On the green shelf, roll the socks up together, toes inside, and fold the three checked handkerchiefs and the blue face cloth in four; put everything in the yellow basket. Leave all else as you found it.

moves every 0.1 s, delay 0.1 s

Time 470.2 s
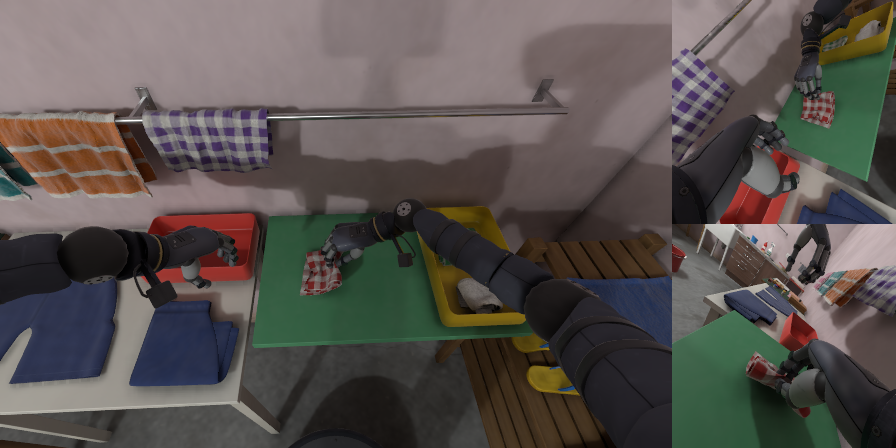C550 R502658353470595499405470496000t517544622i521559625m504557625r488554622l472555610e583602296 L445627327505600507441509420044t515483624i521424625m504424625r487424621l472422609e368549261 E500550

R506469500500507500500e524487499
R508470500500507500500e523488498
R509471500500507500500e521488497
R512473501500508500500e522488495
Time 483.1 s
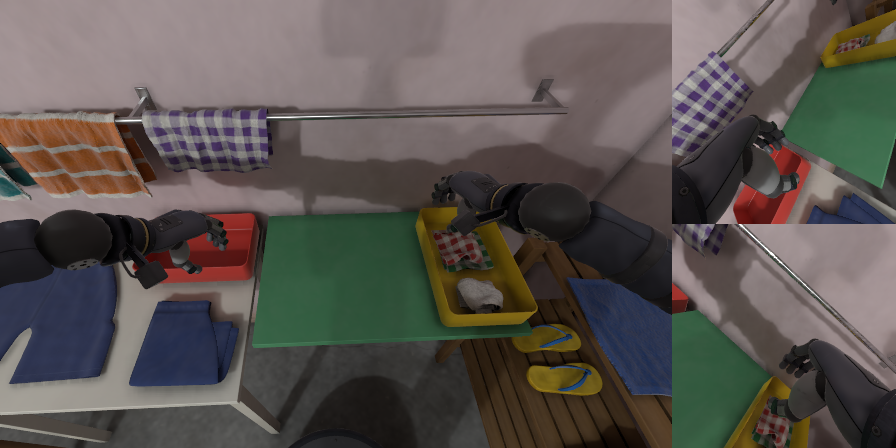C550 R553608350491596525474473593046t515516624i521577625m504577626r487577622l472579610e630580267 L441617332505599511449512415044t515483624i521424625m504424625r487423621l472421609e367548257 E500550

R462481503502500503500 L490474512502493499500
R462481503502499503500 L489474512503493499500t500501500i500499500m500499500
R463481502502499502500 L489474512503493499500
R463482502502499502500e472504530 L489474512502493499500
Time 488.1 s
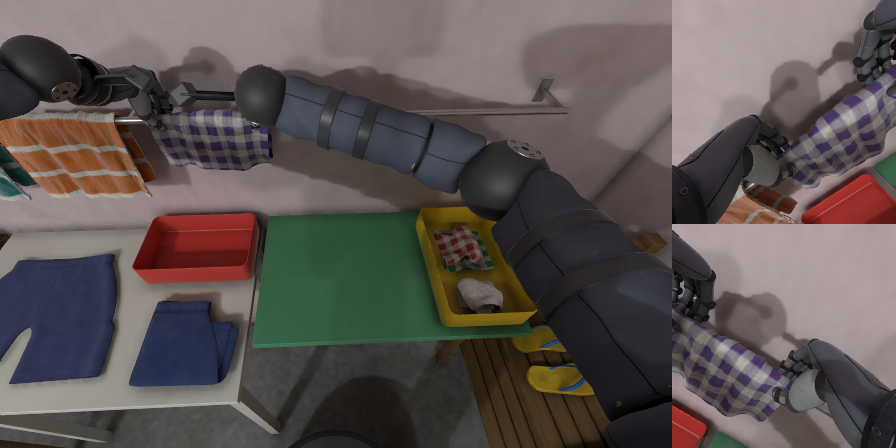C550 R462579386479590539488458590015t515531625i521561626m504561626r487559622l472560609e551559318 L418579383501596528496528404013t515467625i521438626m504439626r487440622l472438610e376536276 E500550

Rt500502499i500492499m500497498r501498499l500495500 Lt500498499i500505498m500508498r500507499l500506500
Ri499491499m500497498l500495500 Lr501508499l500506500
Rt500507499i499494499m500495498r501496499l500495500 Lt500493498i499506498m500503498r501504498l500504499
Rt500512497i499494497m500494498r500498499 Lt501488497i499508498m500503498r501505498
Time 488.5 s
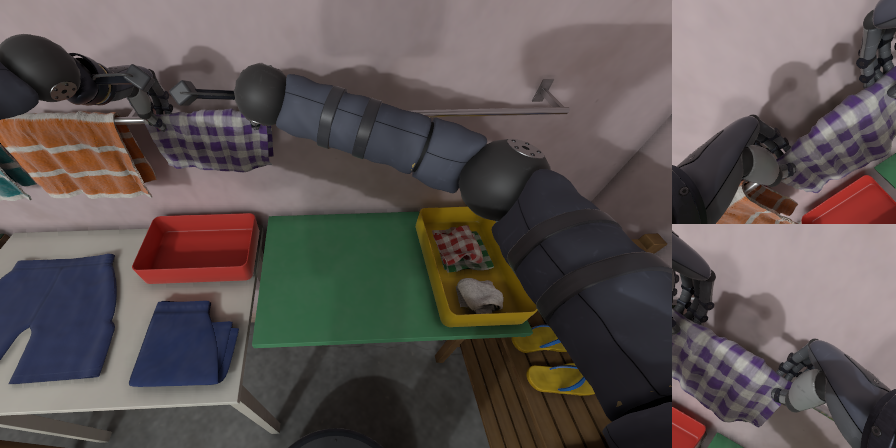C550 R462579386479590539488458590014t515530625i522559627m504559626r487558622l472555609e551559318 L418579383501596528496528404012t515468625i522440626m504442627r487443623l472446610e376536276 E500550

Rt501516496i499492496m500494498r500497499l501499500 Lt501483496i499510498m501504498r501505498
Rt501519495i499490496m501493497r500496498l501498499 Lt501482495i499511497r501505498
Rt501518495r500497499
Lm500506497
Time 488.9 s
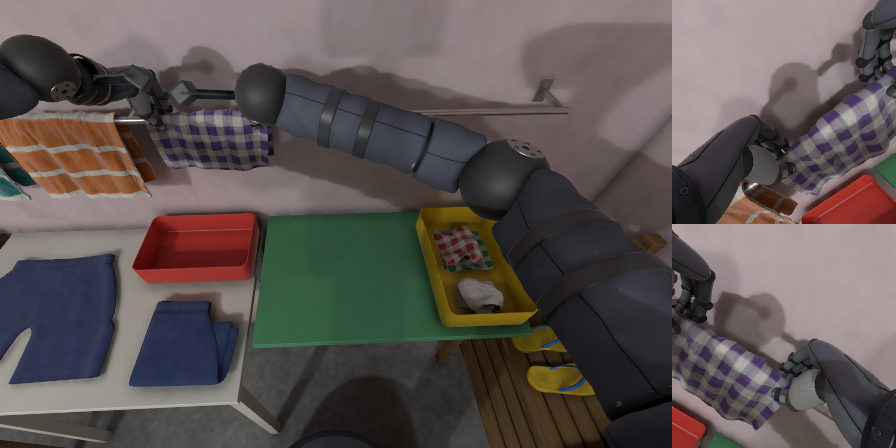C550 R462579386479590539488458590013t515531625i521559626m503559627r487558622l472553610e551559318 L418579383501596528496528404011t515466625i521440627m504441627r487442623l472448609e376536276 E500550

Rl501499500
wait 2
Ri500490497
hold
Rl500498499
hold
L500500498
R500500497 L500499498
L500498497
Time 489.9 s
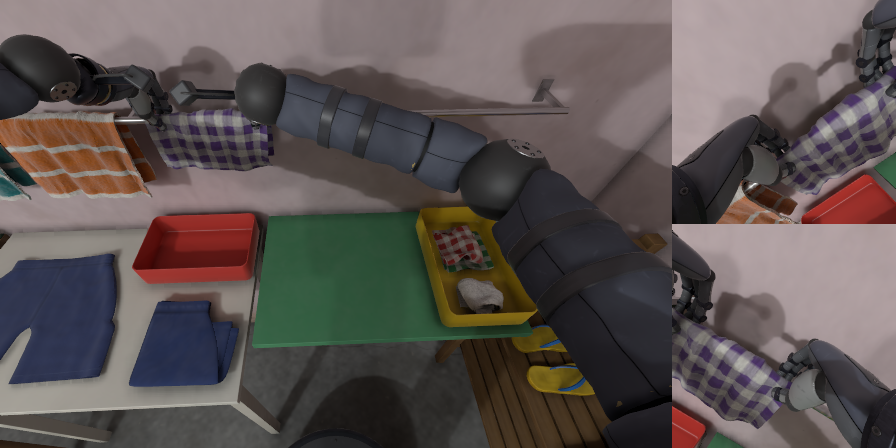C550 R462579386479590539488458590013t515531626i521559627m504559627r487558622l472553609e551559318 L418579383501596528496528404011t515466625i521440627m504441626r487442623l472448609e376536276 E500550

R500499496 L500497497
R500498496 L500496497
R500497495 L500496496
L500495496
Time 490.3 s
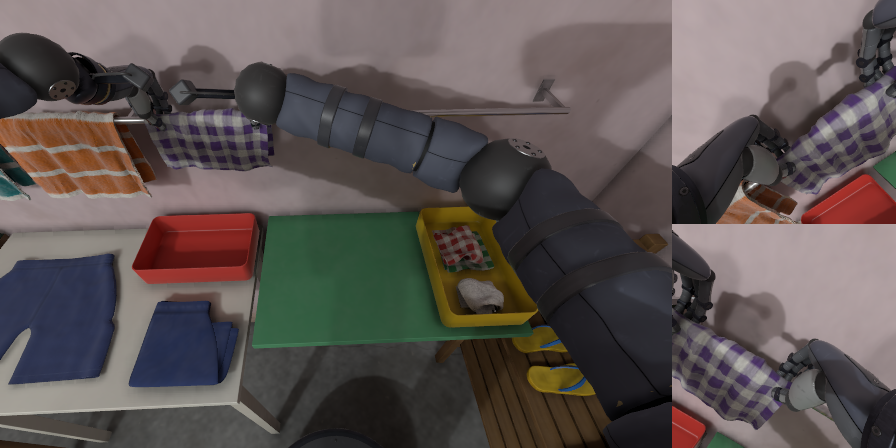C550 R462579385479590539488458590013t515531626i521559627m504559627r487558622l472553609e552559317 L418579383501596527496527404011t515466625i521440627m504441626r487442623l472448609e376536275 E500550

R500496494 L500494495
R501495494 L500493495
R501494494 L500492495
R501494493 L500491494
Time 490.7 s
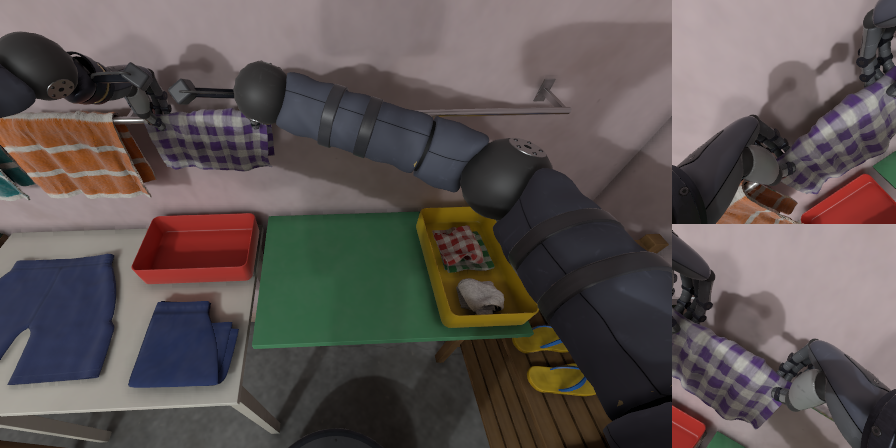C550 R463579385480590539488458590013t515531626i521559627m504559627r487558622l472553609e552559317 L418579382501596527496527404011t515466625i521440627m504441626r487442623l472448609e376536274 E500550

R501494493 L500490494
R501493493 L501490494
R501493492 L501490493
R501493493 L501491493i500512496r500505498
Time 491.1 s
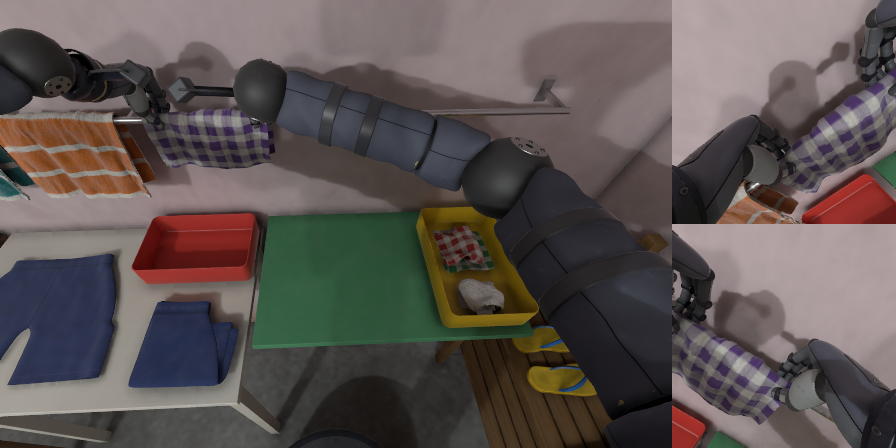C550 R463578384480590539488458590013t515531626i521559627m504559627r487558622l472552609e552558317 L418578382501596527496527404012t515467626i520440627m504441627r487443623l472448609e376536274 E500550

R501496494r501496499 L500495495
R501501498499500500500t500507498i500495498 L499500499t501494498i500506498m500502499
R500502501t500508497 L499500502t501493498
R500501500t500506498 L500499501t501492497i500506498m500502499
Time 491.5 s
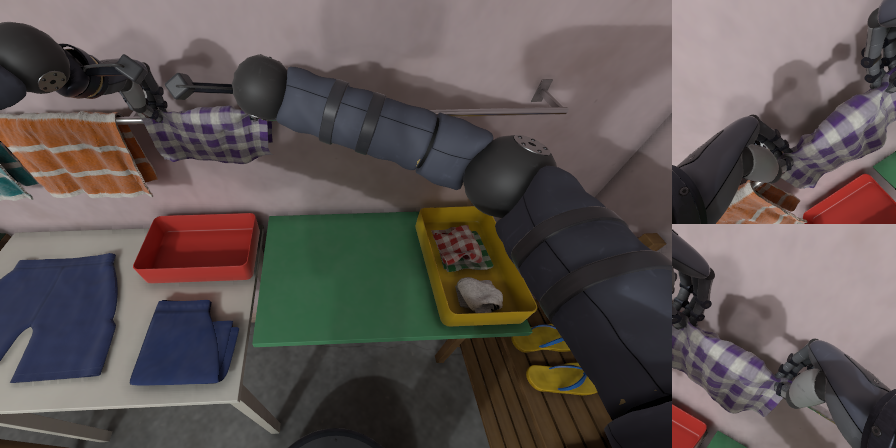C550 R463575384479590539488458590000t516540623i521554625m504557626r488554621l472552609e552558319 L417575382501596528496528404000t516458623i521445625m504445625r487447621l472448609e376535275 E500550

R500499498t500504499i499497499m500496499 L500498499i500507498
R501498497t500505499i499496499m500495499 L500497498
Rt501506498 L500497498
R500498499t501508497i500494498m500494498r500499500 L500497499
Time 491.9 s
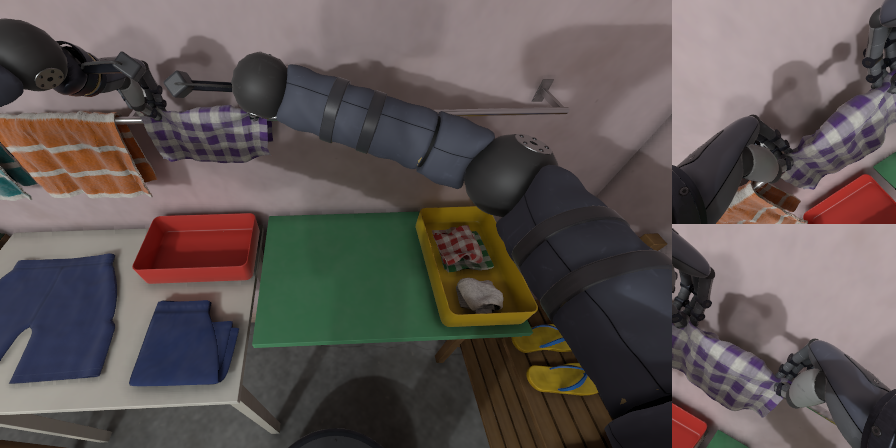C550 R463575383479590539488458590000t515540624i521555625m504556626r488554621l472552609e553558319 L417574381501596528496528404000t516458623i522445626m504445625r487447621l472448609e376535275 E500550

R500498499t501510497i500493498 L500497499
R501498499
hold
Rm500496499r500499500
